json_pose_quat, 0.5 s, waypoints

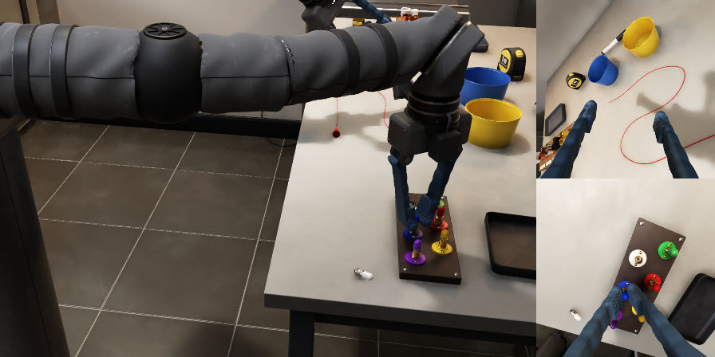R 678 31 45, 1 0 -100, 82 57 1, 8. L 584 456 135, 69 27 -67, -38 -65 -65, 90. Camera 624 -707 547, -18 83 -53, 98 22 1
{"right": {"position": [0.678, 0.031, 0.045], "rotation": [0.005, 0.465, 0.885, 0.004], "gripper": 0.008}, "left": {"position": [0.584, 0.456, 0.135], "rotation": [0.269, -0.857, 0.319, -0.304], "gripper": 0.090}}

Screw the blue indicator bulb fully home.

{"right": {"rotation": [0.004, 0.667, 0.745, 0.009], "gripper": 0.023}}
